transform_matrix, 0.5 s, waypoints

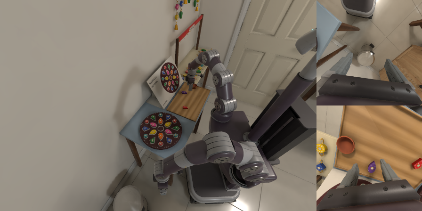R 188 -615 81, 1 0 -100, -2 100 0, 63. L 466 194 134, 0 0 -100, 0 100 0, 94. Base. Camera 455 405 1030, 2 -65 -76, -100 2 -5
right matrix: -1.000 -0.021 0.012 0.188 -0.021 1.000 0.004 -0.615 -0.012 0.004 -1.000 0.081; gripper: 0.063
left matrix: -1.000 0.000 -0.002 0.466 0.000 1.000 0.001 0.194 0.002 0.001 -1.000 0.134; gripper: 0.094
base: 0.000 0.000 0.000

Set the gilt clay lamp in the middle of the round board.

right matrix: -0.999 -0.031 0.005 0.123 -0.031 0.999 -0.007 -0.676 -0.004 -0.007 -1.000 0.070
left matrix: -1.000 0.000 -0.001 0.466 0.000 1.000 0.001 0.194 0.001 0.001 -1.000 0.134
